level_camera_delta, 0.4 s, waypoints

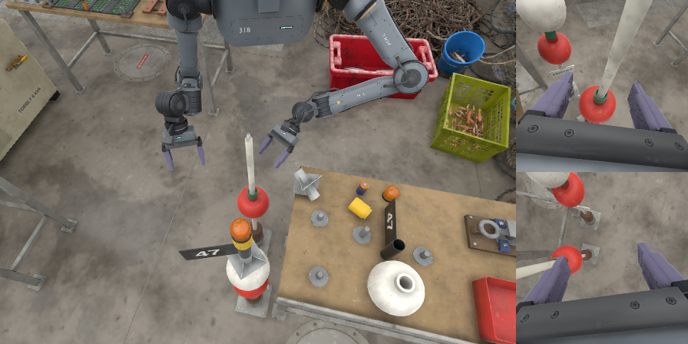R -249 821 524, 8 90 -42, -98 0 -18, 94. L 28 919 607, -59 57 -58, -70 0 72, 78. Base. Camera 1808, -1 86 51, 100 1 0

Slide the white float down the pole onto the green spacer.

R500499500500500500500 L571418392498479502500 B500500500
